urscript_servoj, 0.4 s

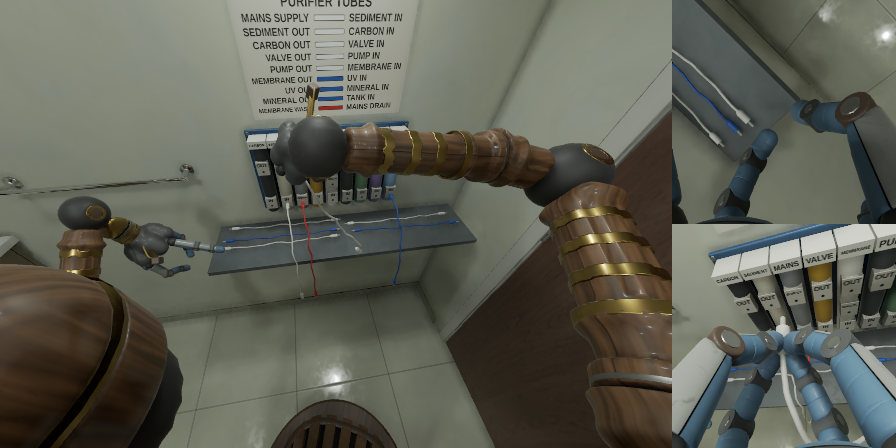R joints 8 97 -76 122 42 -89 -128, 601 254 1317, 75 46 -47, -10 -62 -78, 6, tips 0 -12 178, 11 0 178, 0 13 179, -16 0 179. L joints 107 42 -61 119 69 -115 13, 420 619 982, 30 -21 -93, -91 -34 -21, 25, tips 0 23 179, 143 0 160, 0 -22 179, -146 0 158. Torso joints 338. Base. Head 15 44. Camera 114 25 1587, 69 19 -70, 26 -97 0
servoj([0.1434, 1.6975, -1.3229, 2.1283, 0.7307, -1.5452, -2.2379]) # right
rq_move(247) # right
set_thumb([0.000, -0.012, 0.178]) # right
set_index([0.011, 0.000, 0.178]) # right
set_middle([0.000, 0.013, 0.179]) # right
set_ring([-0.016, 0.000, 0.179]) # right
servoj([1.8637, 0.7410, -1.0579, 2.0816, 1.2001, -2.0139, 0.2251]) # left
rq_move(222) # left
set_thumb([0.000, 0.023, 0.179]) # left
set_index([0.143, 0.000, 0.160]) # left
set_middle([0.000, -0.022, 0.179]) # left
set_ring([-0.146, 0.000, 0.158]) # left
set_torso([0.338])
set_base([0.000, 0.000, 0.0000])
set_head([0.2630, 0.7664])

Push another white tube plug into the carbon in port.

servoj([0.1563, 1.6998, -1.3147, 2.1328, 0.7405, -1.5440, -2.2443]) # right
rq_move(255) # right
set_thumb([0.000, 0.001, 0.170]) # right
set_index([-0.008, 0.000, 0.166]) # right
set_middle([0.000, -0.008, 0.165]) # right
set_ring([0.006, 0.000, 0.165]) # right
set_thumb([0.000, 0.022, 0.179]) # left
set_index([0.147, 0.000, 0.156]) # left
set_base([0.000, 0.000, 0.0003])
set_head([0.2612, 0.7668])
